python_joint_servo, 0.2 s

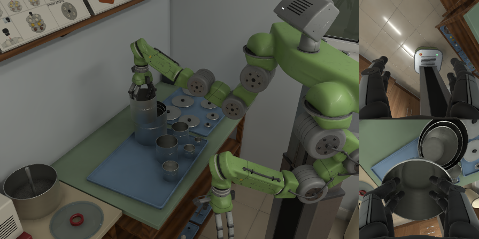R joints 42 24 74 16 117 152 -127, 469 -551 323, 0 0 -100, -93 -36 0, 61, tips 18 -47 148, 18 30 149, -18 30 148, -18 -43 150. L joints -8 -57 94 81 109 160 -153, 355 157 228, 0 0 -100, 0 -100 0, 126, tips 18 74 147, 18 -74 147, -18 -74 147, -18 74 147. Torso joints 791. Base. Camera 696 875 1177, -23 -80 -56, -96 27 1
right.servo_j([0.741, 0.424, 1.286, 0.288, 2.035, 2.657, -2.222])
right.gripper.move(0.061)
right.move_thumb(0.018, -0.047, 0.148)
right.move_index(0.018, 0.030, 0.149)
right.move_middle(-0.018, 0.030, 0.148)
right.move_ring(-0.018, -0.043, 0.150)
left.servo_j([-0.140, -0.999, 1.638, 1.408, 1.904, 2.801, -2.670])
left.gripper.move(0.126)
left.move_thumb(0.018, 0.074, 0.147)
left.move_index(0.018, -0.074, 0.147)
left.move_middle(-0.018, -0.074, 0.147)
left.move_ring(-0.018, 0.074, 0.147)
torso.move(0.791)
base.move(0.000, 0.000, 0.000)

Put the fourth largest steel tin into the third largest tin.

right.servo_j([0.833, 0.555, 1.156, 0.280, 2.054, 2.627, -2.184])
right.gripper.move(0.094)
right.move_thumb(0.018, -0.065, 0.145)
right.move_index(0.018, 0.045, 0.149)
right.move_middle(-0.018, 0.047, 0.148)
right.move_ring(-0.018, -0.052, 0.149)
left.servo_j([-0.140, -1.000, 1.640, 1.406, 1.903, 2.801, -2.670])
